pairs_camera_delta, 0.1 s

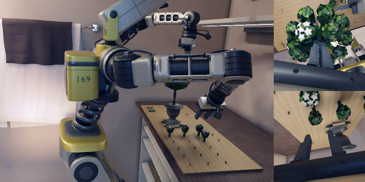R 298 117 1074, -20 62 76, -97 -1 -26, 37. L 234 -128 1103, -6 97 25, -36 21 -91, 4. Base. Camera 1255, 6 -97 -25

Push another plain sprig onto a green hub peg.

R: position x=-2 y=+40 z=+16 rotation rx=-2.0 ry=-0.3 rz=-1.3 | L: position x=+0 y=-1 z=+0 rotation rx=+0.5 ry=-8.2 rz=-2.1 grip=-4 | base forward=+0 left=+0 turn_left=+0.0
